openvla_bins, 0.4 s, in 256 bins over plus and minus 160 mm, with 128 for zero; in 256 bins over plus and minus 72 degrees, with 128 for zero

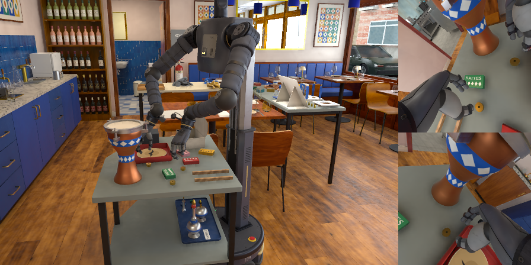R -288 91 1623, 8 93 35, -85 25 -47, 38, tips 15 20 124, 23 73 125, 6 73 125, -10 40 66, -22 39 60. L -102 114 1553, 5 93 37, 55 -34 76, 38, tips 15 -20 124, 23 -73 126, 6 -73 125, -10 -40 66, -21 -39 60. Base. Camera 666, 0 -95 -30

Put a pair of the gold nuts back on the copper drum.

140 158 134 123 110 129 101 128 128 128 128 128 128 128 128 128 128 128 128 128 128 128 140 153 148 122 138 136 101 128 128 128 128 128 128 128 128 128 128 128 128 128 128 128 128 128 128
